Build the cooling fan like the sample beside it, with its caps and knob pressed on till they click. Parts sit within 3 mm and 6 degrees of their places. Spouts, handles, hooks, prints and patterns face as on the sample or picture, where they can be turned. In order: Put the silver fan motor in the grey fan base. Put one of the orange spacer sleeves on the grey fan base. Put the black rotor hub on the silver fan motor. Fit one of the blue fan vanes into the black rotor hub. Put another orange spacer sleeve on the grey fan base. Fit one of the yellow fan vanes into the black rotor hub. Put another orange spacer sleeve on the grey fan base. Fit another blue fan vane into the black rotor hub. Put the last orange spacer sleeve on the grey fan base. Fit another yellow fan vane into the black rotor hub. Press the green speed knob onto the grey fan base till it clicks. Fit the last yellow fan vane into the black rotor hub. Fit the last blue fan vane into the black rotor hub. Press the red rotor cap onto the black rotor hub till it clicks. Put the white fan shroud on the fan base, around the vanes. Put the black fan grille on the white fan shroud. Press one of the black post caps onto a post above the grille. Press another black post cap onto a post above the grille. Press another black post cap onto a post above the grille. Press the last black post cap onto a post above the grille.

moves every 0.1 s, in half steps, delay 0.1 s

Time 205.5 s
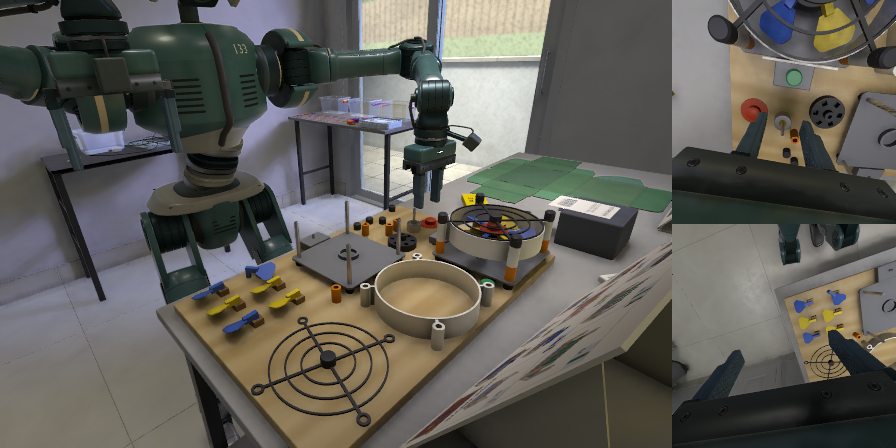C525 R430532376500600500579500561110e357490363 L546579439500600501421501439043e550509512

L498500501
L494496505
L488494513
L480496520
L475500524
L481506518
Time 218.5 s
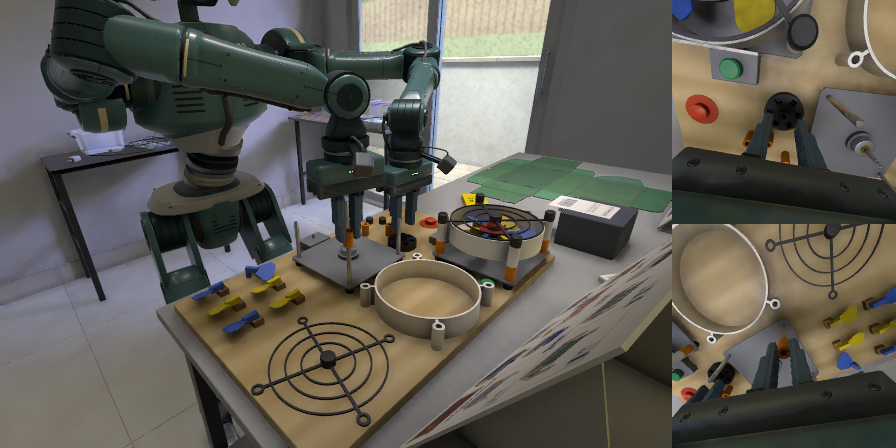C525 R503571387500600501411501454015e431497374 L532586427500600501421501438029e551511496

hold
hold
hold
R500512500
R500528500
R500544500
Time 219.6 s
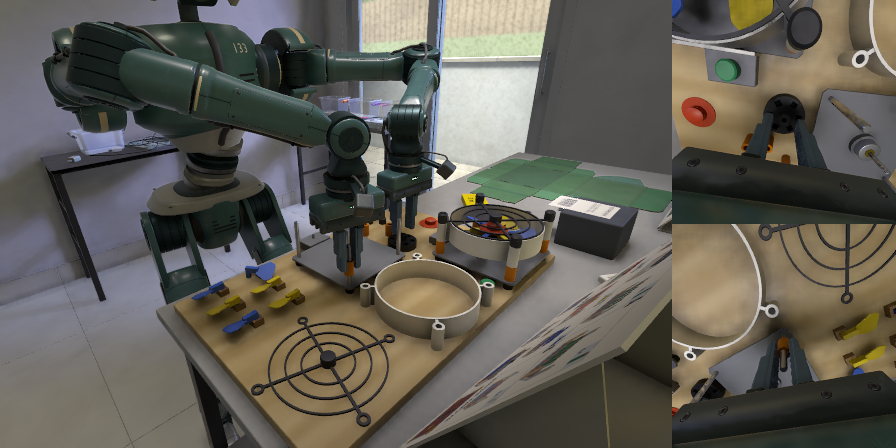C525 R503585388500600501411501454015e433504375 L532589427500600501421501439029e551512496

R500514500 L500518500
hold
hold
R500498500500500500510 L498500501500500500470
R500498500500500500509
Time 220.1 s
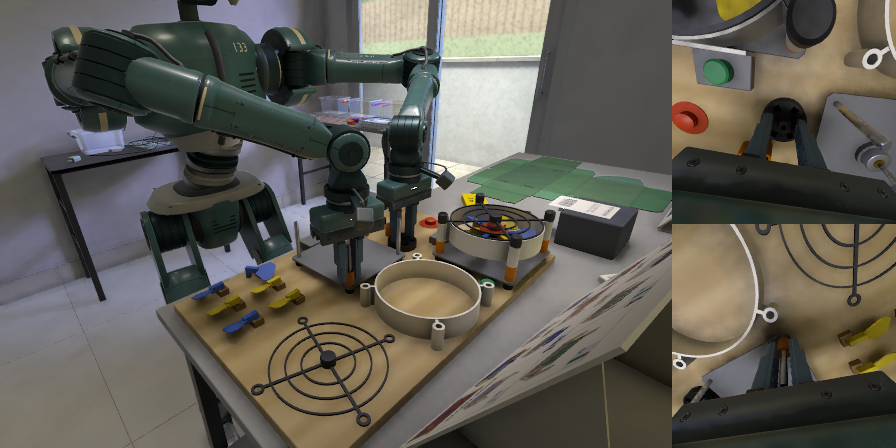C525 R503589388500600501411501454015e434506375 L532593427500600501421501439029e550514495

L501500502
R500500500
hold
hold
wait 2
R500484500
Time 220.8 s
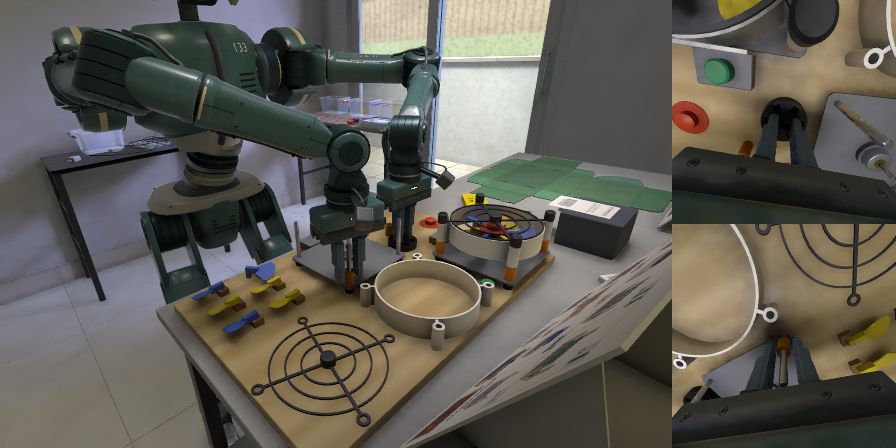C525 R503589388500600501411501454024e434506375 L532593427500600501421501439016e550514495

R500464500
R500438500
R500422500500498500500
R498422501500492500500
R493438504501482502496
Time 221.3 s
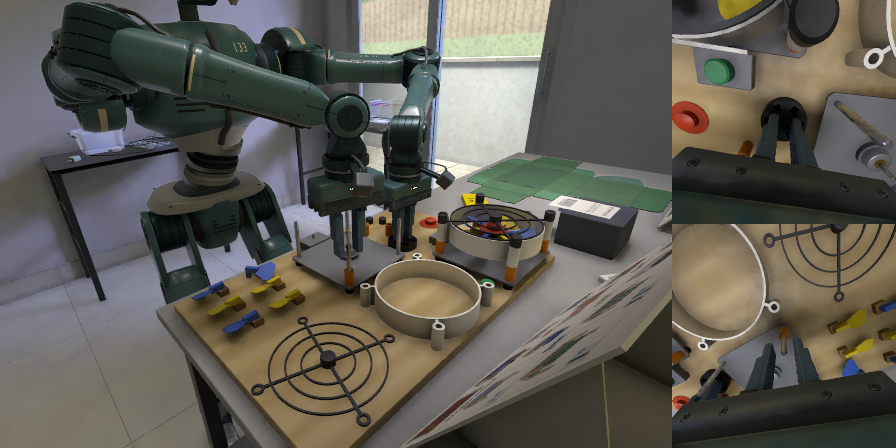C525 R503575388501600501412501453024e432499374 L532593427500600501421501439016e550514495

R481464506501456502500
R471486506500428500500
R467500510500408500500
R462506511500400500500
R461508512500398500500
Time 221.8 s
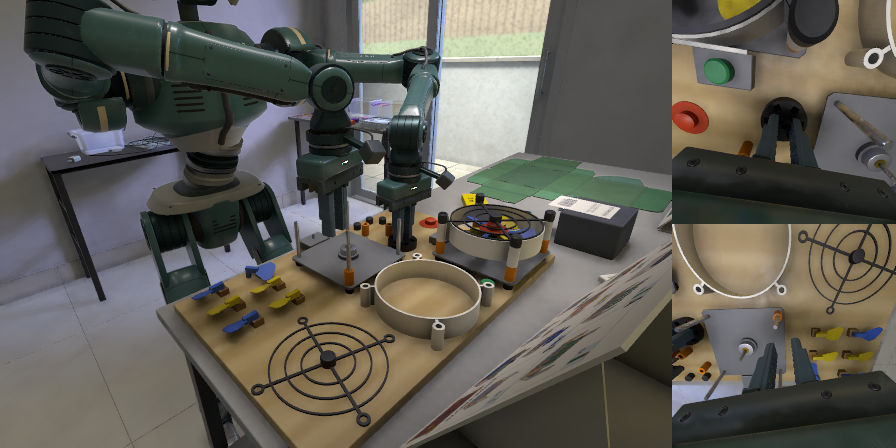C525 R496568390500600501452501412020e426495371 L532593427500600501421501439016e550514495

R461508512500398500500 L499496498
R461510512500396500500 L497486497
R461512512501396502500 L493474495
R461512512501396502500e471504485 L481462490
R459512514500396500500 L466452482500498500500
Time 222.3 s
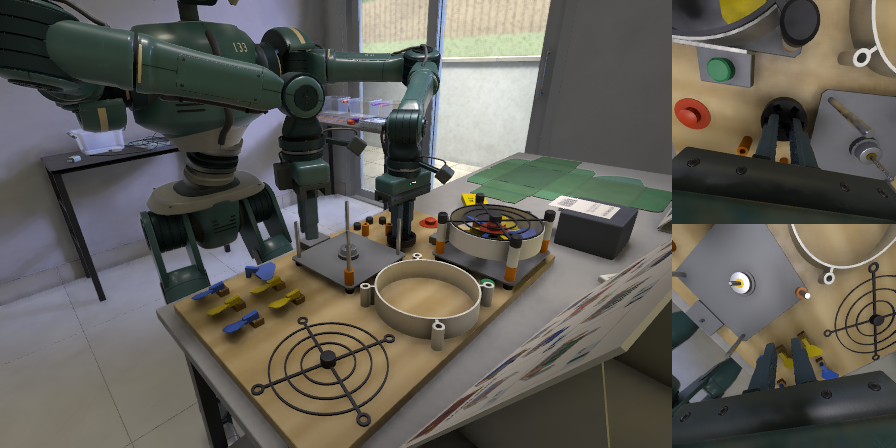C525 R485571393500600501543501410020e418497366 L531589426500600501421501439016e550513495

R459512511500396500500 L451446473
R459514511501396502500 L440444467
R461514512501396502500 L432450463500498500500
R461514512501396502500 L429456460
R461516512501396502500 L434468462500498500500
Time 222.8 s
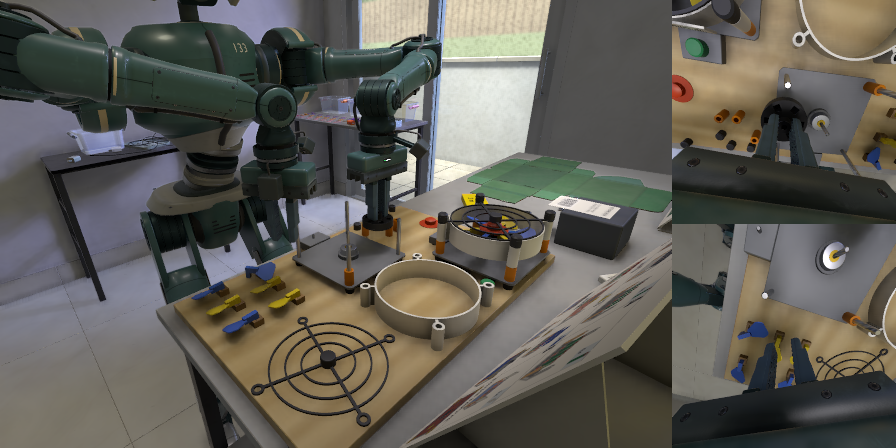C525 R475574396500600501599500484020e411500362 L516576418501600500422501437016e549508486

R461516512501398502500e478504493 L444482468e483484446
R461518512501398502500e477504491 L459494477
R459518511501396502500e478506493 L470502483
R459520511501398502500e478508493 L481508490
R462520511501404502500e482506494 L490510495
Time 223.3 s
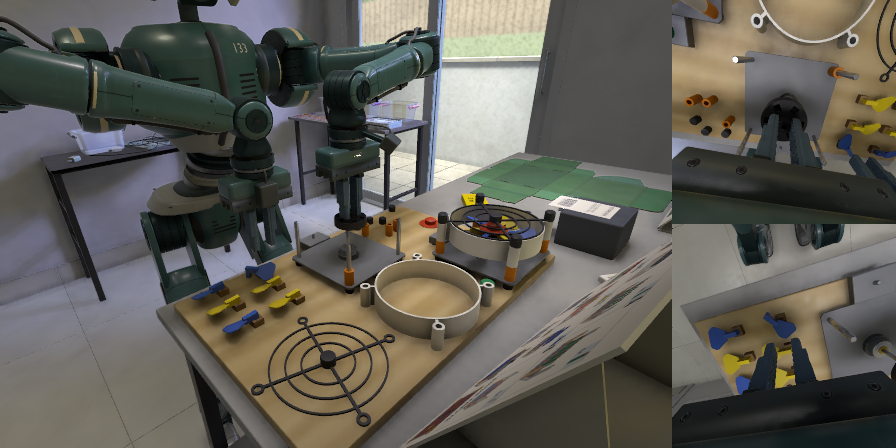C525 R464579399499600501571500571020e405502359 L504573411501600501422501437016e545505473

R469522510500418503500 L497508497
R475524508500434503500 L499506498
R485524504501460502500
R493522501500482500500
R497514500 L501500502
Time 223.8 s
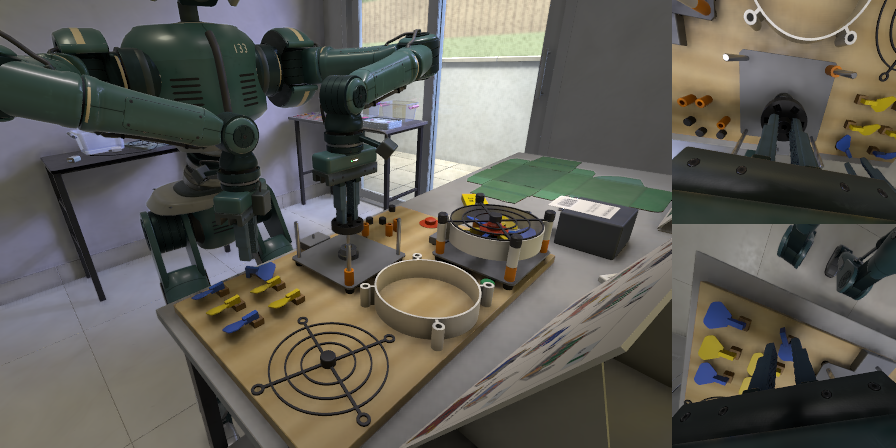C525 R457585401498600500520500598020e402504358 L503574410501600500422501437016e544506472

hold
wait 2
L500502500
L500504500500498500500
L498506501
L500508500
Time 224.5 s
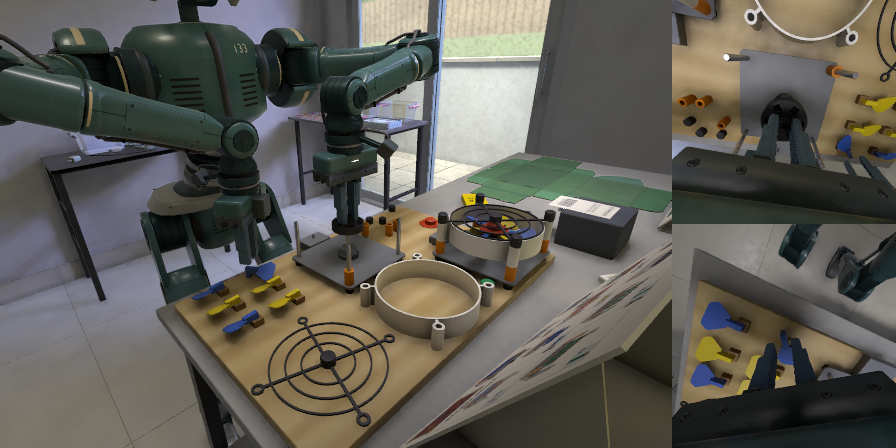C525 R457586401498600500519501598020e402505358 L503574411501600500423501437016e544507472

L500510500
L500510500
L500510500
L500512500
L500510500
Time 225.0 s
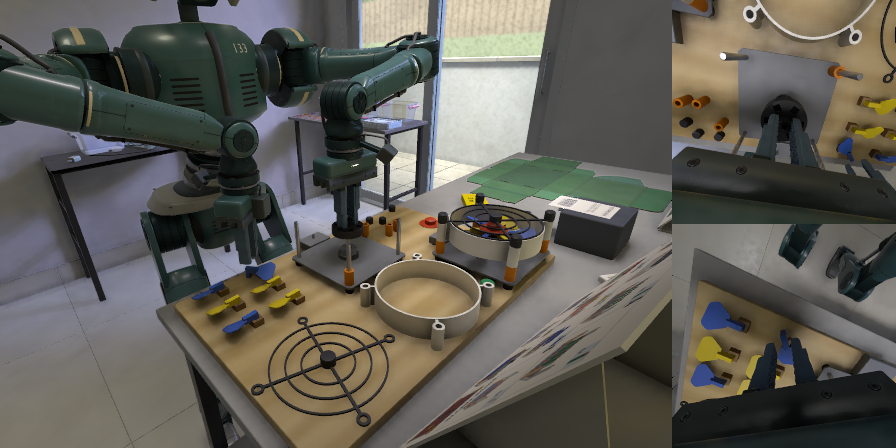C525 R457586401498600500519501598020e402505358 L503576411501600500423501436016e544508472

hold
hold
hold
L500516500
R500502500 L500530500
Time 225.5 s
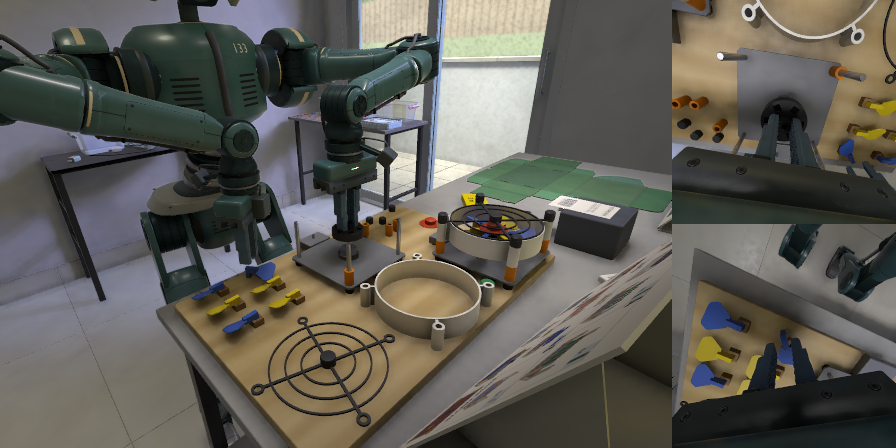C525 R457586401498600500519501598020e402505358 L503578410501600500423501436016e544508471

R500516500 L500534500
R500528500 L500530500
R498532501 L500518500
R499526498
R499516498
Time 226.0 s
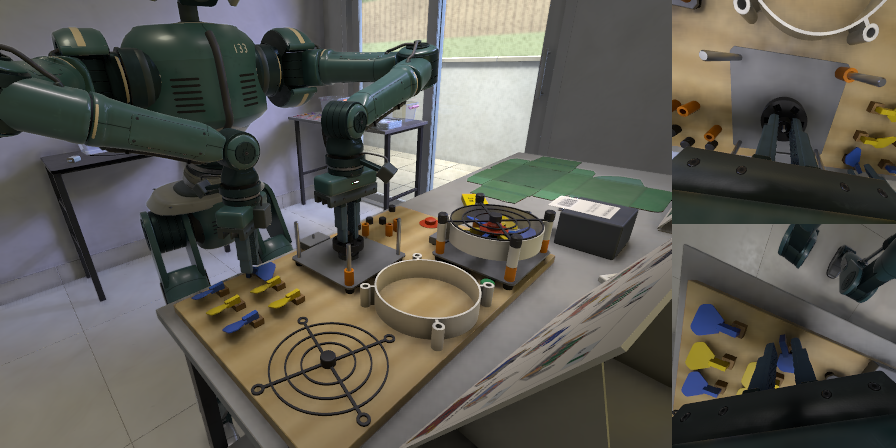C525 R457591401497600500519501598020e403508358 L503584411501600500423501436016e544511471

hold
hold
R501500502501500502480 L500500500500500500510
L500500500500500500509
R500500500
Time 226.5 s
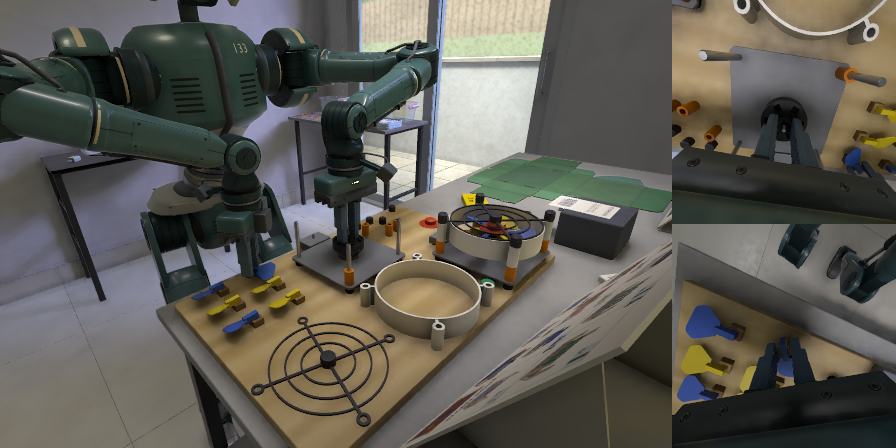C525 R457593401497600500519500598014e403509359 L503584411501600500423501436022e544511471

hold
hold
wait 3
R500486500 L500486500
R503468500 L501470502500500500503
R518444503500502497500 L502456506500496500500
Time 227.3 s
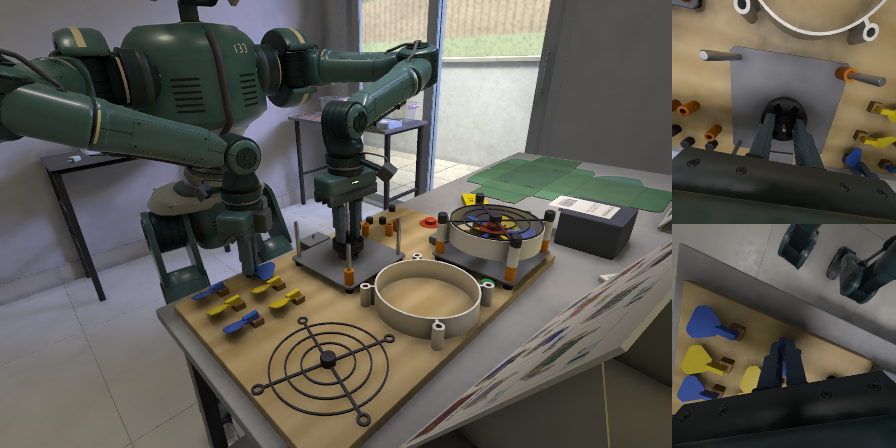C525 R457592401497600500519500598007e403509359 L503583411501600500423501436025e544511471

R536430506 L510452512500488500500
R560430509500502500500 L531466534500462500500
R580438514500504500500e560466525 L553490560500436500500
R596452518502506499500 L570510580500416500500
R608464519500504497500 L578522589500408500500
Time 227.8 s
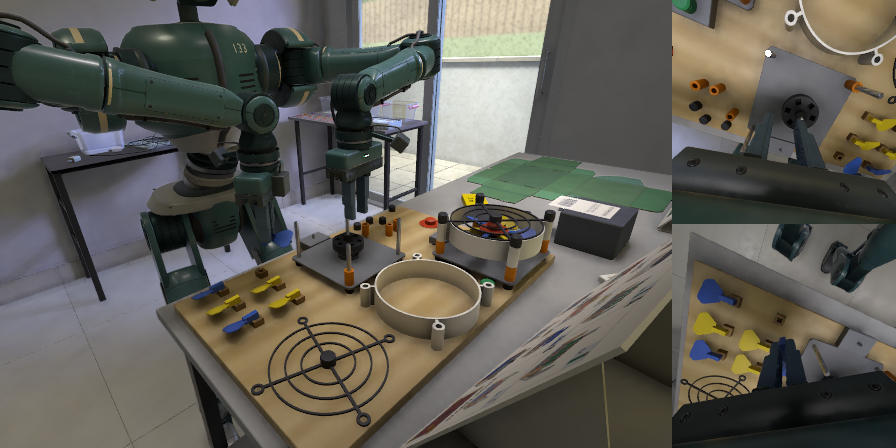C525 R469575403498600501521500598007e410501361 L509574418501600500442501418028e548507481

R609482518500504497500 L577530587501408502500e515510613
R609494518500506497500 L571534581501412502500e504508601
R601508517 L557536567502428499500
R590518516500504497500 L544536549502446499500
R569526510 L523530527500470500500
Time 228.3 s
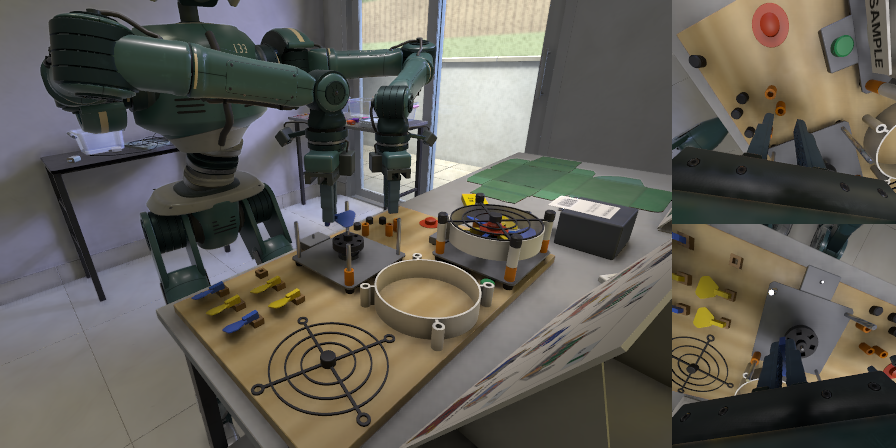C525 R497571408499600501525499597007e432502374 L528582439500600501518501402028e551510508

R549532505497502497500 L509526511
R528532502 L500514500
R513524500
R504514499
R500506500 L500500500
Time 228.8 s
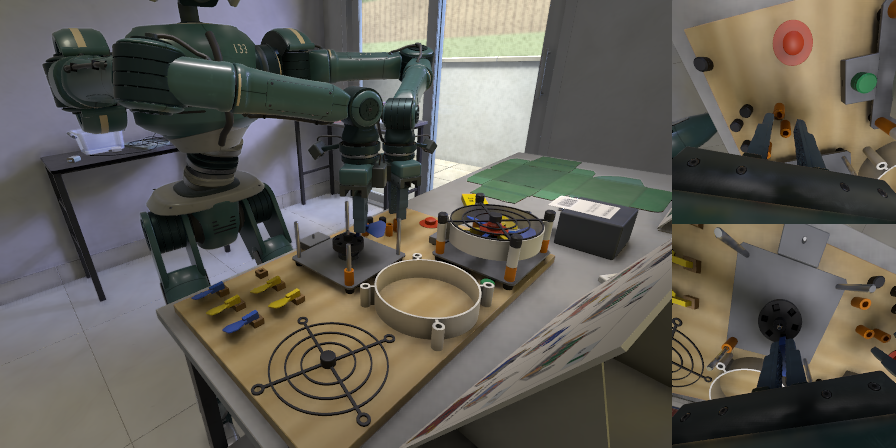C525 R509578410500600501527499596007e440508382 L531587443500600501530501405028e550512512

R500502500
hold
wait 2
R500502500
R500504500
R500506500
